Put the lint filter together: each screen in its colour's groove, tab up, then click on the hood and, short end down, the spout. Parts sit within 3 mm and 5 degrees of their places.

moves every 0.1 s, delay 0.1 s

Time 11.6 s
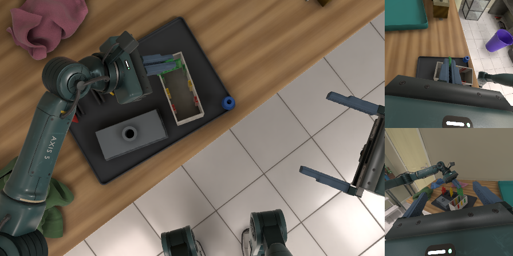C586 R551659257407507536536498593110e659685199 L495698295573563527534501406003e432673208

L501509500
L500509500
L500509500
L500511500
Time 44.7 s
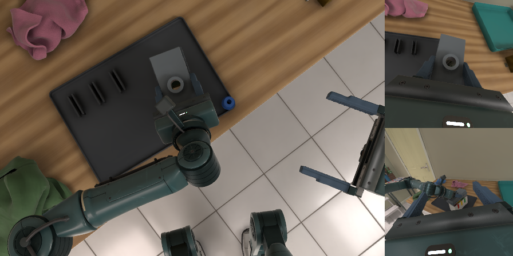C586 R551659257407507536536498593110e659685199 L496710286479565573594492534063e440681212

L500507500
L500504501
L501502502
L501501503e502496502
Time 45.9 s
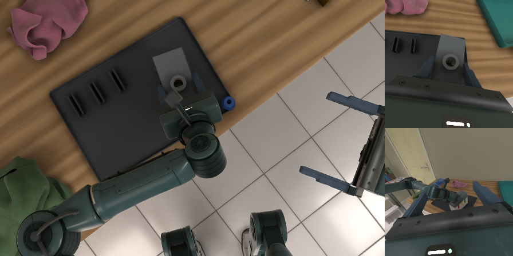C586 R551659257407507536536498593110e659684198 L497715288475568569594499534063e443681214

hold
L500501500
L500503500
L500506500
L500508499
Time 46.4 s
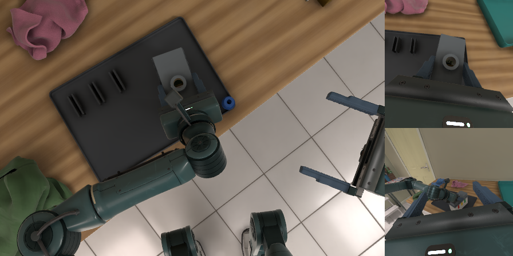C586 R551659257407507536536498593110e659684198 L497715288475567570594500534063e444681214

L500511499
L500514499
L500517499
L500520499
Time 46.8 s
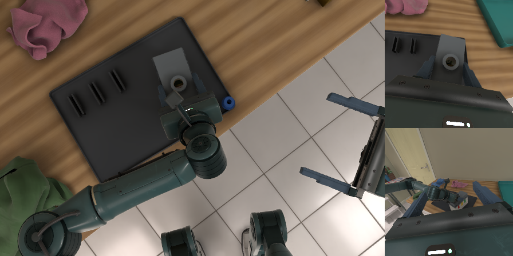C586 R551659257407507536536497593110e659684198 L497715288475567570594500534063e444681214

L500521499
L500523499
hold
hold
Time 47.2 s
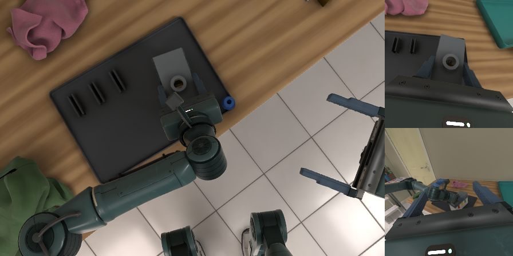C586 R551659257407507536536497593110e659684198 L497716288474565571594499535063e444682213

L500522499
hold
L500521499
L500517499
L500512499
L500507499
L500502499497500499517
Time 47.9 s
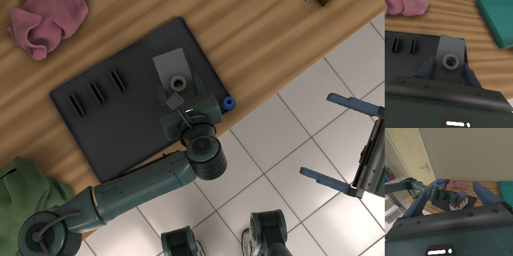C586 R551659257407507536536497593110e659684198 L497716288474565571594499535063e444682213

L500501499
hold
hold
hold
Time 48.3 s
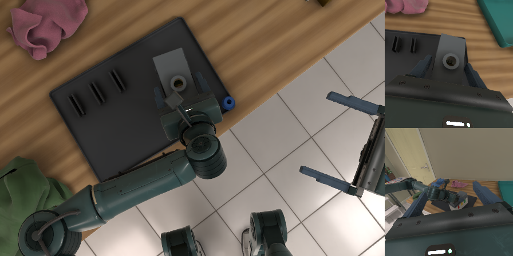C586 R551659257407507536536498593110e659684199 L497716287475567570594500535080e444682214

hold
L500496499
L501491498
L502483496
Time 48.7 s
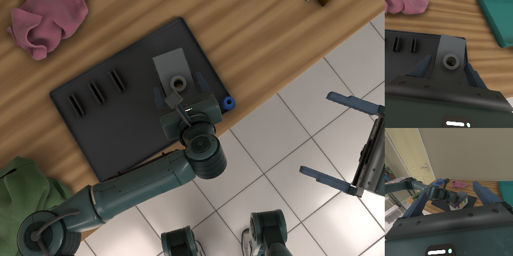C586 R551659257407507536536498593110e659684199 L497715287475567569594499535080e444681214

L503475494500501500461
L508471491500502500500
L516471490500503500500e505483507
L530479488501507501500e510476510
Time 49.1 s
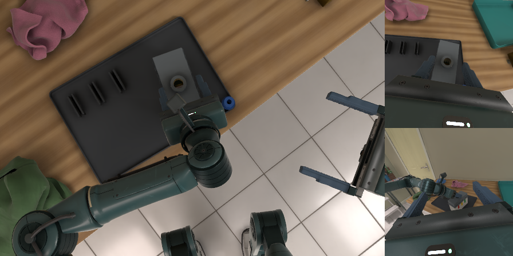C586 R551659257407507536536498593110e659684199 L500703284477567570595499533062e443677215

L539491487502510501500e515484510
L537510488501509500500
L531528490501508500500
L525538493501507500500
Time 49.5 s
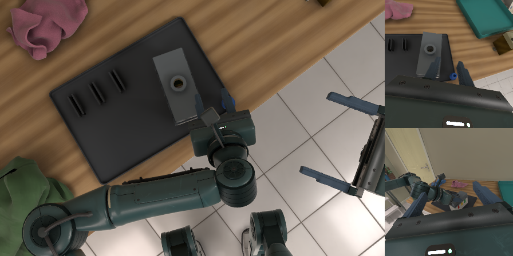C586 R551659257407507536536498593110e659685199 L515703279485566574598500520041e449672219

L520539494501505500500
L516535494500504500500
L513528495500503500500e508506501
L509518497501502500500e505498502
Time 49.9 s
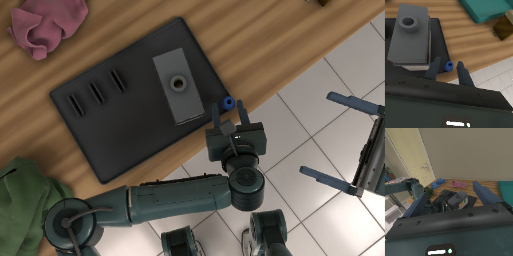C586 R551659257407507536536498593110e659685199 L523719276490565575599500513041e454681219

L505510498500502500500e503496502
L502505499e501497501
L500502500e500499500
hold
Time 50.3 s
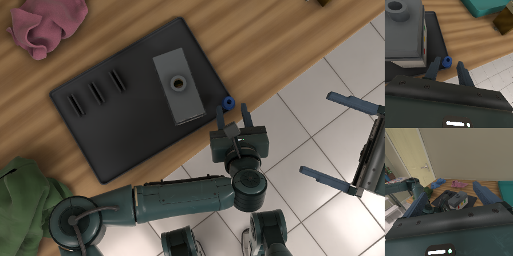C586 R551659257407507536536498593110e659684199 L525723276492565576599500511041e456679219

hold
L499503503501500500500
L499506506
L498511510
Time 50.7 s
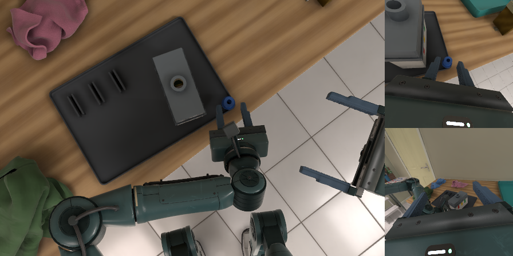C586 R551659257407507536536498593110e659684198 L525724276492564576599500511041e456680219

L499514512e505499502
L499512510e504494503
L500507506501500500500e504494503
L500503502e504497502
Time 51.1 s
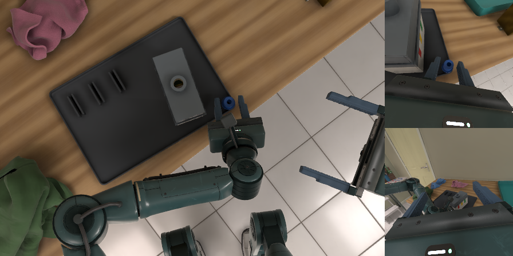C586 R551659257407507536536498593110e659684199 L524729281492564576599500511041e457680220

hold
hold
L500501500500500500477
hold
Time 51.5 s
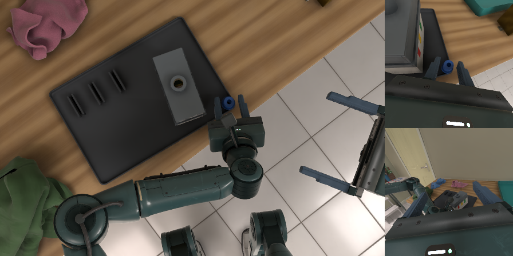C586 R551659257407507536536498593110e659684199 L524730281491563577599500511041e458679220

L500501501
hold
L500500500
hold
L500500500500500500496
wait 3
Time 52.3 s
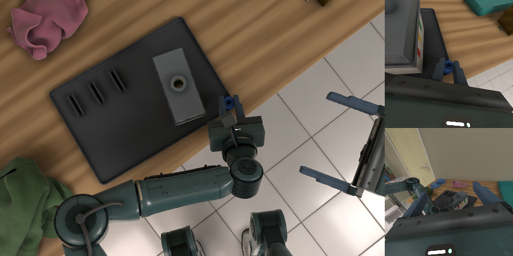C586 R551659257407507536536498593110e659684199 L524730281491563577599500511021e458679220

hold
L500495500
L500488500
L500478500
L499470500
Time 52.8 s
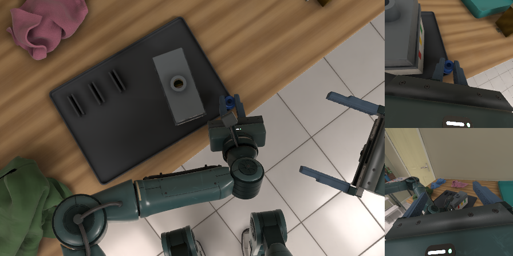C586 R551659257407507536536498593110e659684199 L524726281491563577599500511021e458678220

L497462501
L494458501
L487459500500500501500
L477461500e478475494
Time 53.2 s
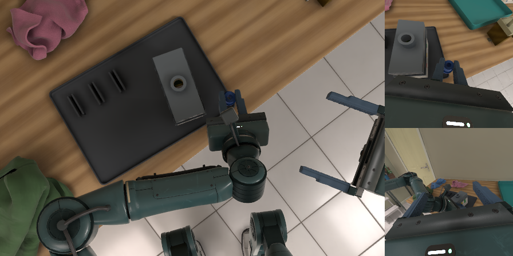C586 R551659257407507536536498593110e659684199 L522709281491563577599500511021e455670221

L467468500
L461477500
L462488500500500501500
L465494499
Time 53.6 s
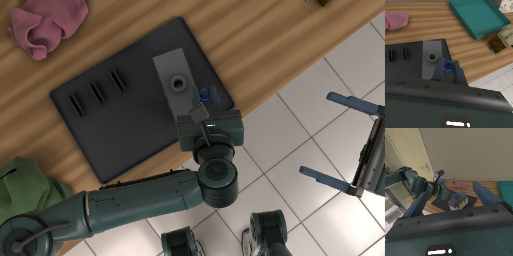C586 R551659257407507536536498593110e659684198 L507697281491563577599501511021e442661216

L475497499
L485499500
L494500500
hold
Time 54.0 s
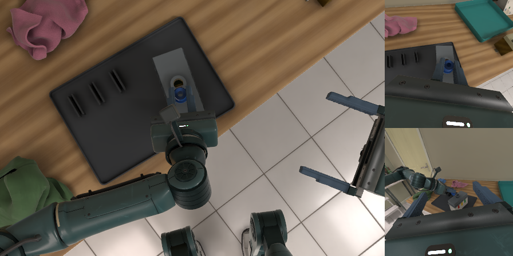C586 R551659257407507536536498593110e659684198 L498696281491563577599502511021e433661210

hold
L500501505
L499502510
L498503516500499499500
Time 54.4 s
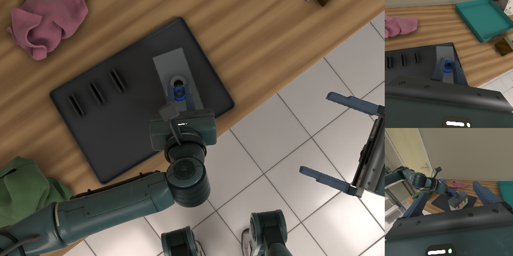C586 R551659257407507536536498593110e659684198 L498696282490563577599502511021e433661210

L497504518
L498506512500500499500e501501501
L499508505e500501500
L500507501
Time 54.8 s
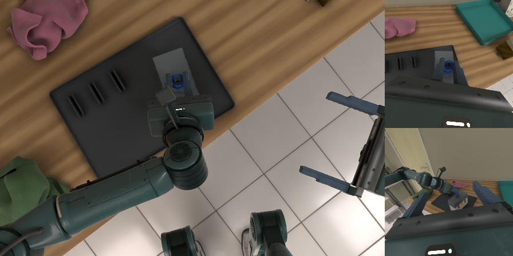C586 R551660257407507536536498593110e659684198 L497698288491564577599500512021e434662211

L500506500
L500505500
L500505500
L500504500
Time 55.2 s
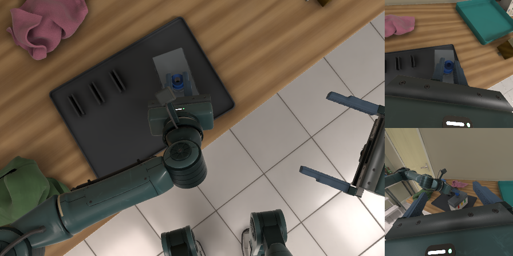C586 R551659257407507536536498593110e659684199 L497701288491564577599500512021e434663211

L500503500
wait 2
L500503500
L500505500
L500507500
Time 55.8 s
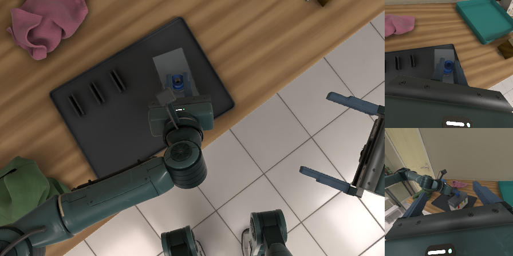C586 R551659257407507536536498593110e659684199 L497701288491563577599500512021e435664211

L500510500
L500512500
L499514500
L499516500
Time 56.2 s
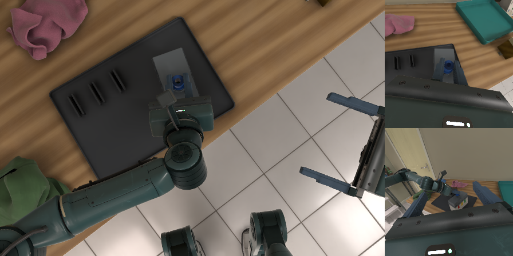C586 R551659257407507536536497593110e659684199 L497702288491562578599500512021e435665211

L500519500
L500521500
L500523500
L500524500
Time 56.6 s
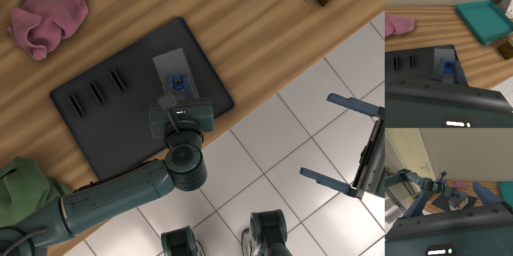C586 R551659257407507536536497593110e659684199 L497703288490561579599500512021e435666211

L500525500
hold
hold
hold
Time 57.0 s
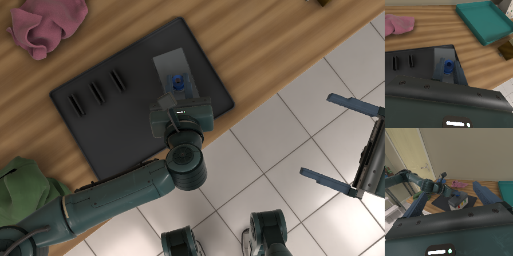C586 R551659257407507536536497593110e659684199 L497704288490560579599500512021e435667211

hold
L500516499
L500511499
L500505499
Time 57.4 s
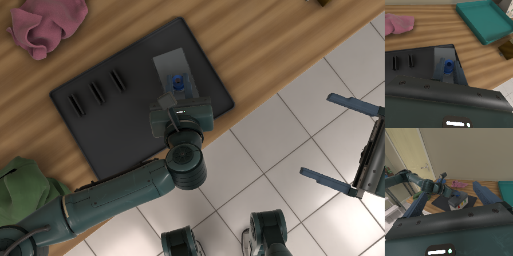C586 R551659257407507536536497593110e659685199 L497705288490561579599500512021e435667211

L500500499
L500496499
L500494499
L500494500
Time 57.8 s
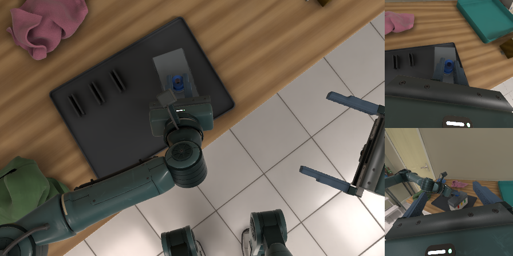C586 R551659257407507536536498593110e659685199 L497705288491564577599501512021e435666211

hold
hold
L500500500
L500502500
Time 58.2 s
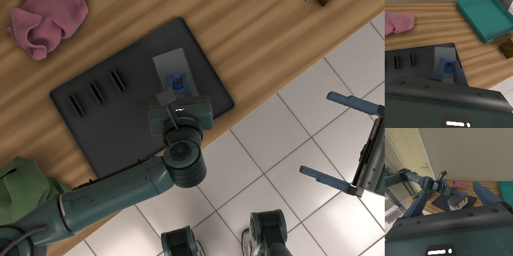C586 R551659257407507536536498593110e659684199 L497703288491564577599500512021e435665211

L500504500
L501504500500500500521e501498501
hold
L500501499
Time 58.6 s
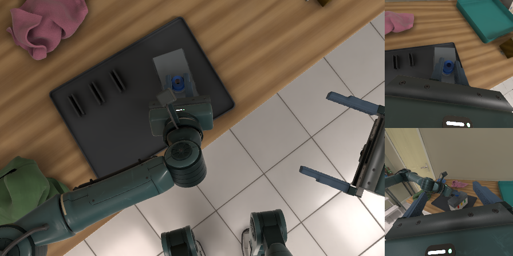C586 R551659257407507536536498593110e659684199 L497704288491563577599500512029e435665211

hold
hold
hold
hold
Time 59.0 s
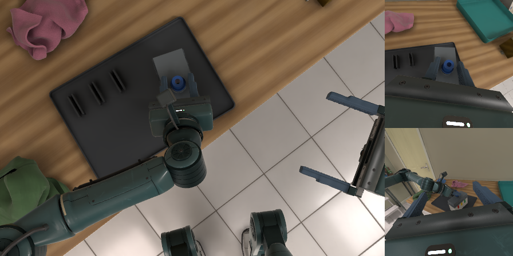C586 R551659257407507536536498593110e659685199 L497705288491564577599500512042e435665211

hold
L500497498
L500492496500500500518
L501483492
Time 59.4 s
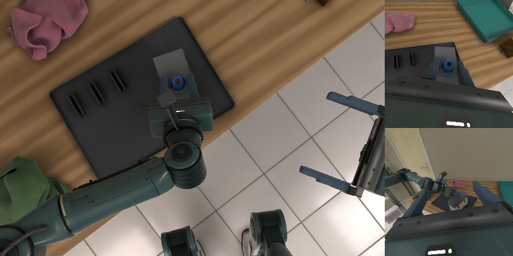C586 R551659257407507536536498593110e659685199 L497704287491564577599500512042e434665211

L502476488
L502472481
L502472474
L503473469
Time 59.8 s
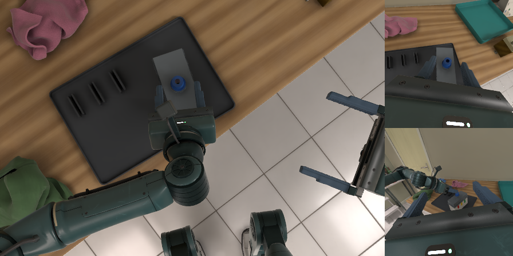C586 R551659257407507536536498593110e659685199 L498693280491564577599500512060e433660210

L504474468e494483495
L503478471
L502482476
L502488484
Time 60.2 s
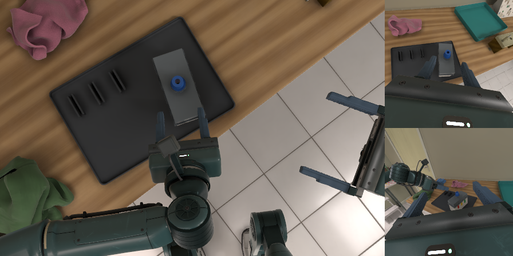C586 R551659257407507536536498593110e659685199 L499683267491564577599500511060e430654208

L501493491
L501497496
hold
hold
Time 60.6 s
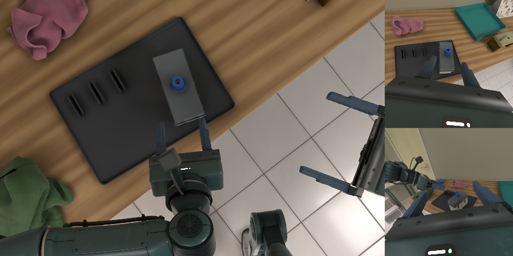C586 R551659257407507536536498593110e659685199 L500680263491564577599500512060e430651208

hold
hold
hold
hold
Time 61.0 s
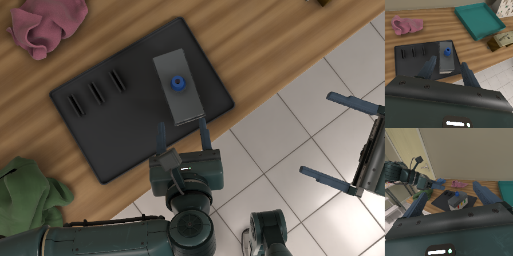C586 R551659257407507536536498593110e659684199 L500680263491564576599500512060e430651208

hold
hold
hold
hold
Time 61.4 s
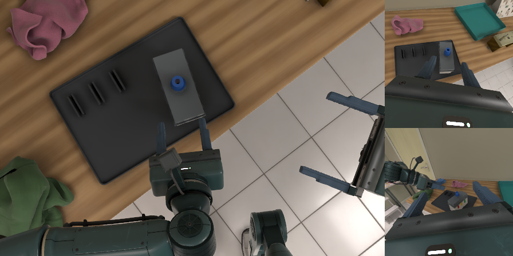C586 R551659257407507536536498593110e659684199 L500680263491564576599500512060e430651208

done
